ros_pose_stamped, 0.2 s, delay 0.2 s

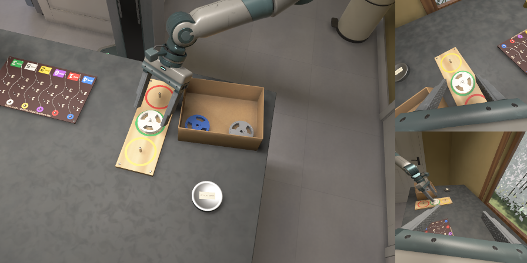R 608 -5 1164, 33 84 -43, 94 -35 3, 128. L 511 405 927, 52 -12 -85, -24 -97 -1, 88. Camera 947 667 1758, -46 -12 -88, -38 92 7
right_pose: {position: {x: 0.6083, y: -0.0053, z: 1.1638}, orientation: {x: -0.687, y: -0.490, z: -0.448, w: 0.295}}
right_gripper: {position: 0.1280}
left_pose: {position: {x: 0.5112, y: 0.4050, z: 0.9272}, orientation: {x: 0.953, y: -0.117, z: 0.277, w: 0.030}}
left_gripper: {position: 0.0878}

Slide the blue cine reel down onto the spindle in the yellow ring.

right_pose: {position: {x: 0.6082, y: -0.0053, z: 1.1637}, orientation: {x: -0.687, y: -0.490, z: -0.448, w: 0.294}}
left_pose: {position: {x: 0.4784, y: 0.4704, z: 0.9947}, orientation: {x: 0.966, y: -0.187, z: 0.177, w: 0.027}}
